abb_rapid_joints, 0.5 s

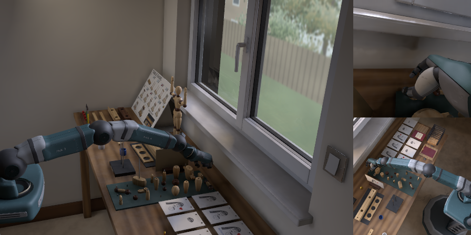R joints -14 73 41 19 45, 861 242 50, 18 49 -85, 94 -34 0, 19, tips 15 23 124, 15 70 126, 6 44 74. Torso joints 560. Base. Camera 342 -1376 1004, 21 90 -39, 98 -21 4
MoveAbsJ [-14.4,72.6,41.3,18.9,45.1], vmax, fine, tool0;
g_MoveTo 18.9;
Set_thumb [15.5,23.0,124.1];
Set_index [15.5,70.0,125.8];
Set_middle [6.2,43.8,74.3];
Set_torso [559.6];
Set_base [0.0,0.0,0.0];

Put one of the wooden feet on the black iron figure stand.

MoveAbsJ [-14.3,75.6,39.8,17.4,45.0], vmax, fine, tool0;
g_MoveTo 19.1;
Set_thumb [15.3,22.2,124.3];
Set_index [15.2,69.5,125.2];
Set_middle [6.1,43.8,74.6];
